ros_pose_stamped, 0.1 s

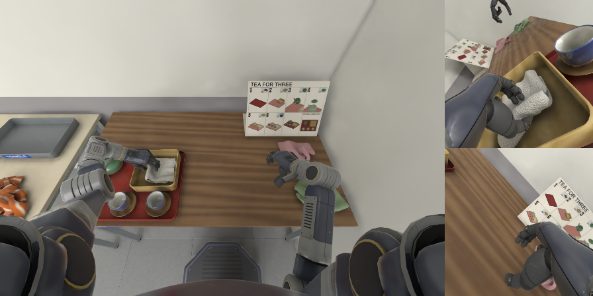R 430 -214 157, 10 3 -99, 95 30 11, 59, tips 15 10 124, 24 84 125, 7 84 125, -10 41 66, -21 39 59. L 493 342 47, 2 -23 -97, -4 97 -23, 33, tips 15 -23 124, 24 -71 125, 6 -71 125, -10 -41 66, -21 -40 59. Base. Head 0 54. Camera 106 1 765, 58 0 -81, 0 -100 0
right_pose: {position: {x: 0.4304, y: -0.2138, z: 0.1574}, orientation: {x: 0.592, y: 0.804, z: 0.043, w: 0.032}}
right_gripper: {position: 0.0593}
right_thumb: {thumb_x: 0.0147, thumb_y: 0.0097, thumb_z: 0.1244}
right_index: {index_x: 0.0240, index_y: 0.0838, index_z: 0.1252}
right_middle: {middle_x: 0.0066, middle_y: 0.0840, middle_z: 0.1255}
right_ring: {ring_x: -0.0097, ring_y: 0.0406, ring_z: 0.0657}
right_little: {little_x: -0.0211, little_y: 0.0393, little_z: 0.0594}
left_pose: {position: {x: 0.4935, y: 0.3416, z: 0.0473}, orientation: {x: -0.023, y: 0.993, z: -0.116, w: 0.006}}
left_gripper: {position: 0.0329}
left_thumb: {thumb_x: 0.0147, thumb_y: -0.0230, thumb_z: 0.1244}
left_index: {index_x: 0.0235, index_y: -0.0709, index_z: 0.1251}
left_middle: {middle_x: 0.0064, middle_y: -0.0709, middle_z: 0.1253}
left_ring: {ring_x: -0.0097, ring_y: -0.0406, ring_z: 0.0664}
left_little: {little_x: -0.0210, little_y: -0.0396, little_z: 0.0591}
base: {forward: 0.0000, left: 0.0000, turn_left: 0.000}
head: {pan: -0.002, tilt: 0.951}

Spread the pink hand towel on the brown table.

right_pose: {position: {x: 0.4305, y: -0.2137, z: 0.1574}, orientation: {x: 0.592, y: 0.804, z: 0.044, w: 0.032}}
right_gripper: {position: 0.0597}
right_thumb: {thumb_x: 0.0147, thumb_y: 0.0094, thumb_z: 0.1244}
right_index: {index_x: 0.0239, index_y: 0.0832, index_z: 0.1252}
right_middle: {middle_x: 0.0058, middle_y: 0.0834, middle_z: 0.1255}
right_ring: {ring_x: -0.0097, ring_y: 0.0406, ring_z: 0.0659}
right_little: {little_x: -0.0205, little_y: 0.0392, little_z: 0.0586}
left_pose: {position: {x: 0.4929, y: 0.3425, z: 0.0471}, orientation: {x: -0.023, y: 0.993, z: -0.116, w: 0.006}}
left_gripper: {position: 0.0389}
left_thumb: {thumb_x: 0.0147, thumb_y: -0.0199, thumb_z: 0.1244}
left_index: {index_x: 0.0235, index_y: -0.0740, index_z: 0.1251}
left_middle: {middle_x: 0.0063, middle_y: -0.0740, middle_z: 0.1253}
left_little: {little_x: -0.0208, little_y: -0.0396, little_z: 0.0593}
base: {forward: -0.0001, left: 0.0000, turn_left: 0.000}
